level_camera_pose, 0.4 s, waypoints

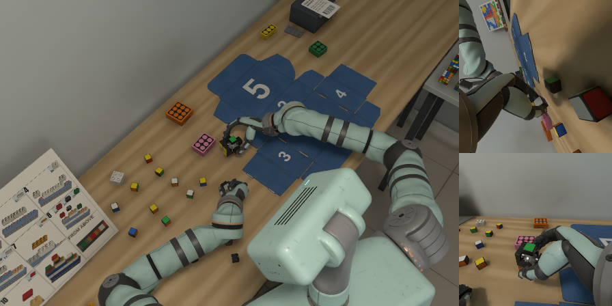R 1 1124 750, -57 70 -42, -59 0 81, 50, tips 12 6 104, 19 68 105, 5 68 105. L -19 1152 625, -49 59 64, -80 0 -61, 6, tips 13 -26 104, 13 -52 105, 6 -38 53. Base. Camera 1185, -1 84 54, 100 1 0
R500781437443570458441500581050t500500500i500500500m500500500 L495788406451559564420500439006t500500500i500500500m500500500 B500500500

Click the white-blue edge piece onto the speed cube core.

R499788436443571459442500581055t500497500i500502500m500503500 L497794407450556566420500440007t500501500i500499500
